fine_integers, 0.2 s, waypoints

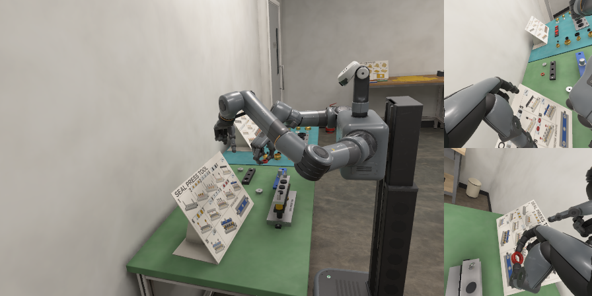R 437 222 255, 0 0 -100, 72 70 0, 11, tips 17 27 108, 25 64 109, 6 44 65, -13 41 58. L 579 239 335, 0 0 -100, -62 79 0, 71, tips 17 13 122, 29 -105 124, 6 -44 75, -13 -40 67. Base. Camera 262 1330 721, 28 -90 -33, -96 -27 -10
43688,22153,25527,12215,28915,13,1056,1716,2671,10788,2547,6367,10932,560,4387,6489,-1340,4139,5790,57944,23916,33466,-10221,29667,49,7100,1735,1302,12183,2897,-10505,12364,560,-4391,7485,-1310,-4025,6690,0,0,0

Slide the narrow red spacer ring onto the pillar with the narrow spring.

40030,24598,22628,11837,29069,3,0,1821,2862,10617,2554,5924,10769,560,4388,6480,-1327,4143,5782,57946,23946,33465,-10223,29665,41,7111,1749,1312,12180,2866,-10441,12405,560,-4389,7473,-1326,-4016,6627,1,1,2
